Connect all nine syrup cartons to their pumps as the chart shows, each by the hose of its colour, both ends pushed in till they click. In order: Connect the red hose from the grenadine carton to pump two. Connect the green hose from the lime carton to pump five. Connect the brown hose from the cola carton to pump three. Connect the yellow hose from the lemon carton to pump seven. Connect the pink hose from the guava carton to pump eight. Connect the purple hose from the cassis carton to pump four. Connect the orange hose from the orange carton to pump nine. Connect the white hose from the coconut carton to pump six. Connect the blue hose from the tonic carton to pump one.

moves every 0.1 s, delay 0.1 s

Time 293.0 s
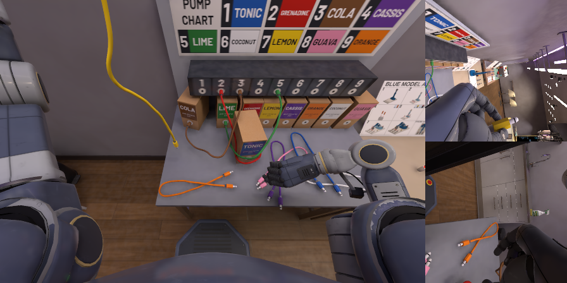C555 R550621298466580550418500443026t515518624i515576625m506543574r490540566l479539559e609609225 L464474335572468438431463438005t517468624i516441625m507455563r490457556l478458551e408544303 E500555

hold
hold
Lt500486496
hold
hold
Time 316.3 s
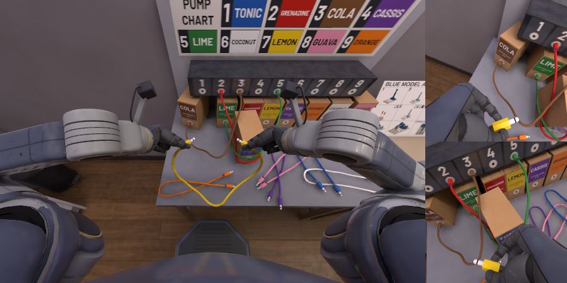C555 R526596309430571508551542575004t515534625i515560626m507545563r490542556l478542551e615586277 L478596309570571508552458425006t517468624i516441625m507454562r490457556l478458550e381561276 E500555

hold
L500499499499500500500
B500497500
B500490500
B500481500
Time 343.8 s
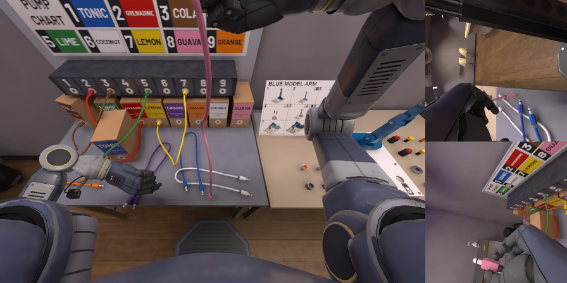C555 R491506302411482459455541579004t517533624i516560626m506545562r489543555l478542550e575577313 L450629292549575544428506569026t515482624i515425626m506456574r490460566l478461560e390605219 E500555

L535530482501518491500e499505516
L535529485501516491500e505513518
L533525491501512494500
L531520496501507497500
L528517500501503499500
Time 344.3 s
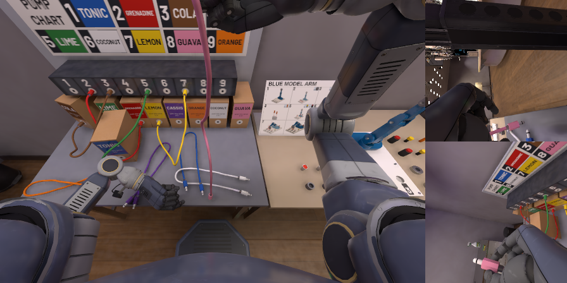C555 R491506302411482459455541579004t517533624i516560626m506545562r489543555l478542550e575577313 L472645284572564526456514589026t515482624i515425626m506456574r490460566l478461560e394613229 E500555

L525515502500501500500
L519510503
L512506502
L505503500
hold
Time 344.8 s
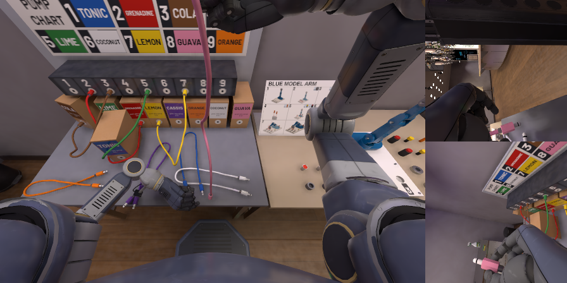C555 R491506302411482459455541579004t517533624i516560626m506545562r489543555l478542550e575577312 L482651285573564525457514589026t515482624i515425626m506456574r490460566l478461560e397617233 E500555

L500499499
hold
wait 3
L499500500
hold
hold
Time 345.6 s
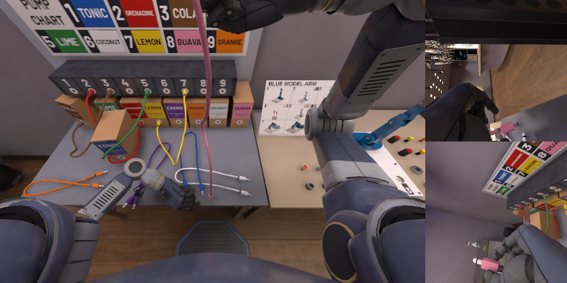C555 R491506302411482459455541579004t517533624i516560626m506545562r489543555l478542550e575577313 L482652285573564525457514589026t515482624i515425626m506456574r490460566l478461560e397617233 E500555

hold
L509502499499500503500t501495500i500506500
L518505498498501506500
L524507498498501509500t500495500i500507499
L526507500498500509500t500496500i500507499
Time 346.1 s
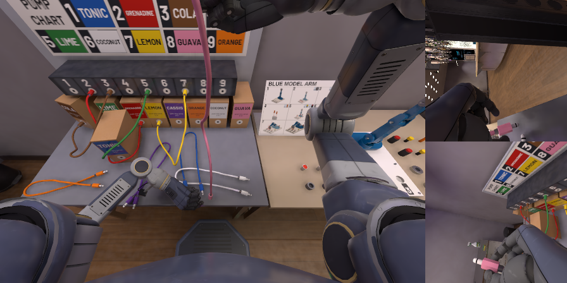C555 R491506302411482459455541579004t517533624i516560626m506545562r489543555l478542550e575577313 L487654285569568523457513589020t515478624i515430626m506456574r490460566l478461560e398619237 E500555

L523507502499500506500t500496500i500506500
L518506503t500496500
L512504503500500501500t500496500i500504500
L507503502t500496500i500506500
L503501501t500496500
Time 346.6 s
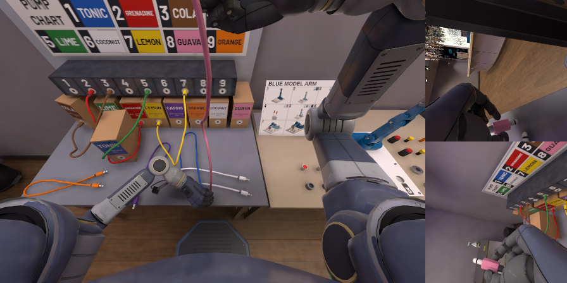C555 R491506302411482459455541579004t517533624i516560626m506545562r489543555l478542550e575577312 L496657287564574522456511589010t515472624i516437626m506456574r490460566l478461560e403623246 E500555

Rt501513496i502485494 Lt500496500i501505500
Lt500497499i501504499
Lt501490497i502511496m500500498r500500498l501500498
Lt501484495i502517493m500500497r500500497
L500499499t502482494i503518493m500500497r500500497l501500497
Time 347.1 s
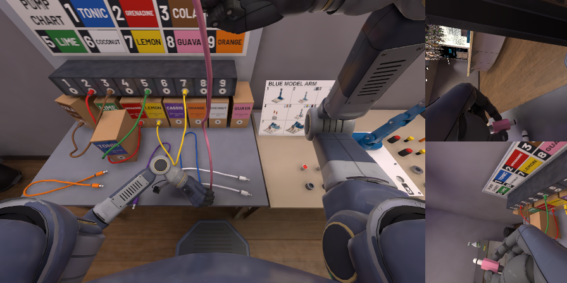C555 R491506302411482459455541579005t516532624i516559625m506545562r489543555l478542550e575577313 L497657287564574522456511589006t515470624i516442625m506456573r490460565l479461559e404623246 E500555

L500493499t501481494m500500497r500500497
L500486499m500500497r500500497l501500497
L500477499i502518493m500500497r500500497
L500471500499499502500m500500497r500500497l500500498
R501500499 L500471503496495509500m500500497r500500497l500500498
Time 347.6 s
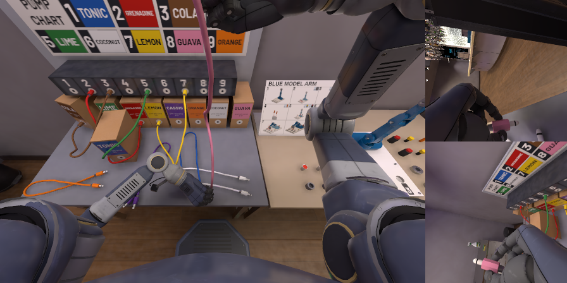C555 R491506302411482459455541579005t516532624i516559625m506545562r489543555l478542550e575577313 L497648287563575522456511589005t514469624i517442625m506456568r490460560l479461554e403623249 E500555

R502503499500501499500 L499474508493491518500
R508516500499504495500 L499476512489487524500m500500497r500499498l500499498e502485555
R515530500498508490500 L499478514486485527500e505477565
R519539500498510488500 L500479516484485527500e511472566
R520543501498511486500t502518494i502482493r500500501 L500479516482485526500m500499498r499499499l500499499e516469560
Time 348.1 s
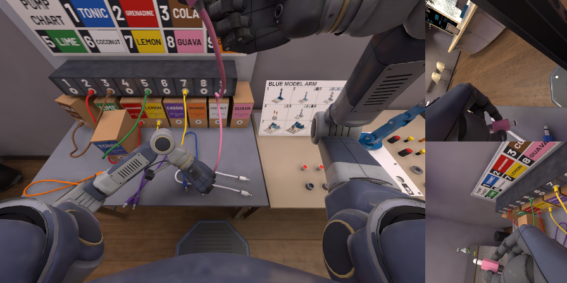C555 R495516303406490467466546582005t516532624i516559625m506545562r489543555l478542550e580579310 L494637293525596514435506576005t514469624i517442625m506456564r491459557l479460552e404616271 E500555

R520543501498511485500t502521493i503479492 L499480516480485524500e518469551
R519543500498510485500t503524491i505476490 L498481516480484522500
R519544500498510485500t503527489i505473487 L498482513484478516500t503481494i502519493r500498499l500499500
R519543501498510485500t504529487i506470485 L497483509489471511500
R518543501499509484500t504531486i506469484e524506479 L495485506493466508500
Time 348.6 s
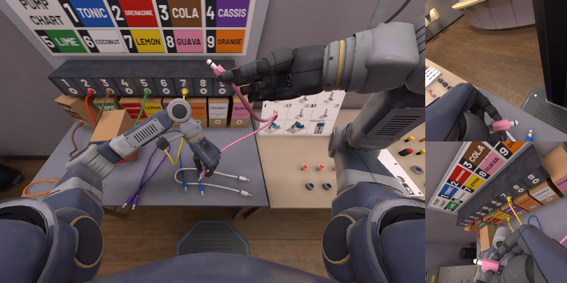C555 R507544305402518488500555584004t516533624i516559625m507545562r490543556l478542550e594586300 L492626301488597479409498542005t514469624i516442626m506455562r490457556l478458551e410601294 E500555

R517543501499509484500i506469484e531502473 L494486504495464507500
R518543501499508484500e533498469 L494487504496463506500
R518543502499508484500e527498472 L495487505495463506500
R518543502499507484500e524496472 L495486505494463505500
R518544502498507484500e519499475 L494486504494463504500
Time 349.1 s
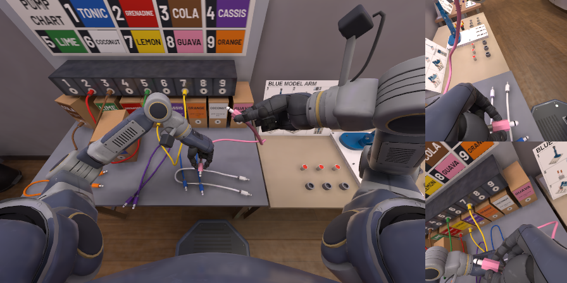C555 R516567307410543501526553581003t516533624i516559625m507545562r490543556l478542550e607587288 L490619303496593465402489482005t514469624i516442626m506455562r490457556l478458551e403601289 E500555

R518543502498506484500e513501479 L494486504493463503500
R517542502498505484500e515495479 L493487504492464502500
R517541503498505484500e513493482 L493487504492464501500
R515537502498504486500e507497488 L494486503493463500500
R509523501499502491500 L494486502493464499500
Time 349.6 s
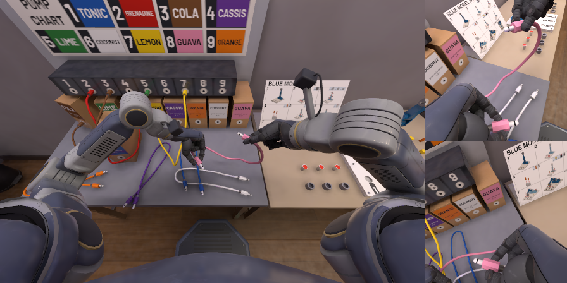C555 R527591310426567507548545575003t516533624i516559625m507545562r490543556l478542550e616586275 L487611306521588457437479426005t513469624i516442626m506455562r490457556l478458551e397600283 E500555

R504509500500501496500 L493487502492464498500
R501502499500501498500t504527488i506472486r500500499 L493487502492464498500e495494499
Rt503519493i504479491r500501499l500501500 L493487502493464497500e496492502
Rt502513496i502485495 L493486502494464495500e499494503
L494486501494464494500e502494508
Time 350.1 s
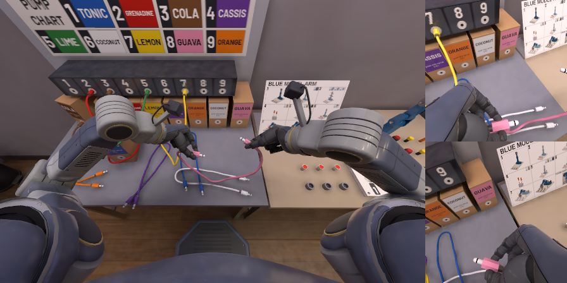C555 R529596310431571508552542574004t517533624i517559625m506545562r490543555l478542550e617586273 L485604308551581471496469405005t513469624i516442626m506455562r490457556l478458551e394597281 E500555

L495487500495464494500e503489513
L495487500496466494500e497474515
L496488500497470494500e493462515
L497491499498476495500e494461513
L498495499499486497500e497476508
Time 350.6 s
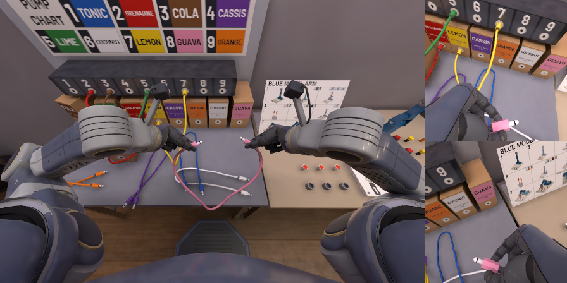C555 R528596310431571508552542574005t517532624i516559625m507545562r490544555l478542550e616586274 L483597310569573504547459422005t514469624i516442626m506455562r490457556l478458551e392587287 E500555

hold
hold
hold
hold
hold
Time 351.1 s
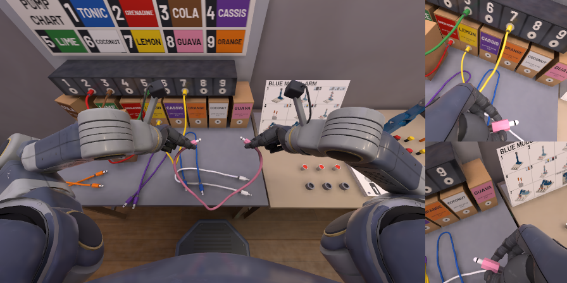C555 R528596310431571508552542574005t517532624i516559625m507545562r490544555l478542550e616586274 L482596310570571509552458426005t514469624i516442626m506455562r490457556l478458551e392581289 E500555

hold
R499500499 L500500498
hold
hold
hold
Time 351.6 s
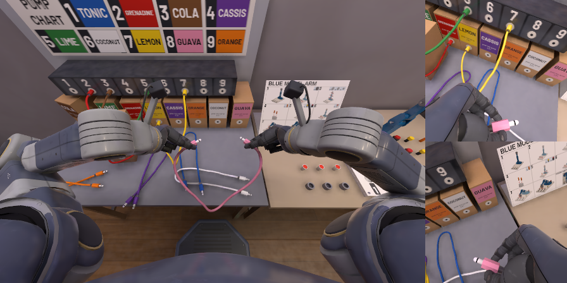C555 R528596310431571508552542574005t517532624i516559625m507545562r490544555l478542550e616586274 L482596310570571508552458426005t514469624i516442626m506455562r490457556l478458551e392581289 E500555

hold
R501504503499502501500 L500500505499497500500
R502511510498505501500t500514495 L501502514497493499500
R504520520497509502500 L503504526495487498500
R505527527495513503500 L504506535494482497500e514498515
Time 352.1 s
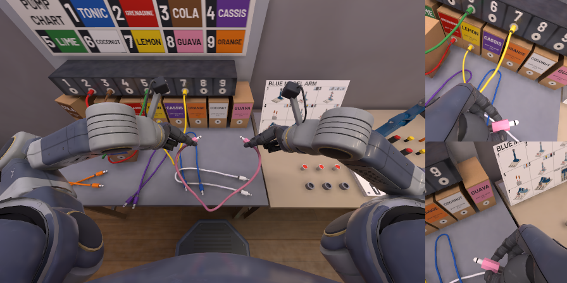C555 R529599314430571510555544571005t516532624i516559625m507545562r490544555l478542550e616588273 L483597315570571511557455431005t514469624i516442626m506455562r490457556l478458551e393581290 E500555

R506532532495515504500t501516495i503484494 L504508540494480497500e514498515
R506533533495516504500t502519494i504481492 L504508542494479496500e517500515
R506534533495516504500t502523492i504478490 L504507542495478495500e519502515
R506534533496516504500t503526490i504475488 L504507542495478495500e520502515
R506534533496517505500t504529488i502472486 L504507542495478494500e520502514
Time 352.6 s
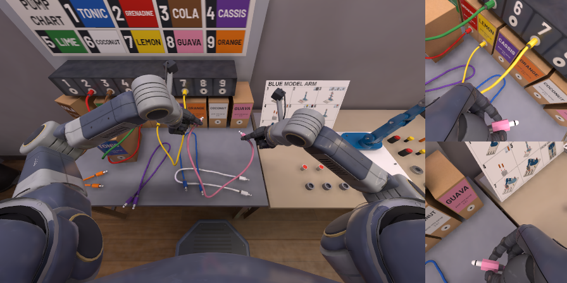C555 R532620334429566525569556546004t514533624i520558625m506545562r490544555l478542550e611600271 L485602341566568532575442467005t514469624i516442626m506455562r490457556l478458551e404581300 E500555

R506534533496517505500t506531486i503470484 L505507542496477493500e521502514
R506533533496517505500t506532486 L505507542497477493500e521502513
R506533533497516506500i506471485 L505507542497479494500e524502513
R505533533498516506500 L504506540498482494500e522501511
R505533533498516506500 L503506536499485495500e518499509
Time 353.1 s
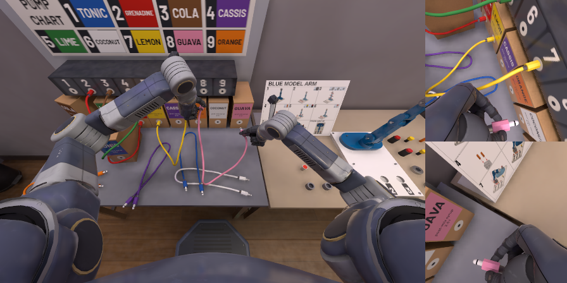C555 R535638353433561541572566519004t515532624i516558625m506545562r490544555l478542550e603608273 L487606365557563552573432502005t514469624i516442626m506455562r490457556l478458551e415582307 E500555

R504530531498514505500 L501504531500491497500
R503525529499510504500e486505513 L500502525500496499500
R501520525500506502500e489500514 L499501516
R500515521e491498514 L500500508
R499509515
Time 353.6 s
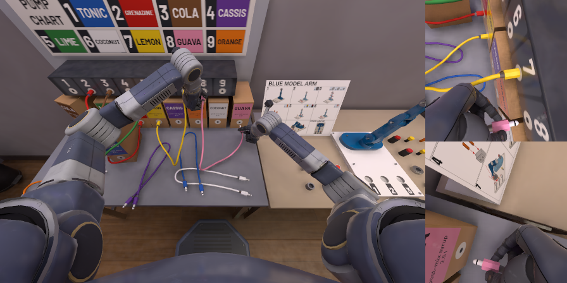C555 R537651367437559550570571506004t515532624i516558625m506545562r490544555l478542550e597611278 L488608377554562557571430509005t514469624i516442626m506455562r490457556l478458551e420581309 E500555

R499505509
R500502504t505529487i505474487 L499499499
Rt505521492i504481492
Rt504514495i502487495
hold
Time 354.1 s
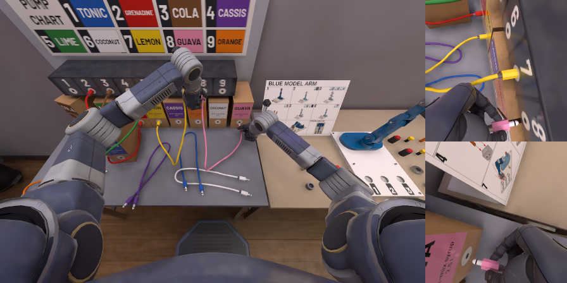C555 R537654372437559550570571507004t516533624i519559625m506545562r490544555l478542550e595610281 L488607378554562557571430509005t514469624i516442626m506455562r490457556l478458551e421580309 E500555

hold
Rt502514496
hold
hold
hold
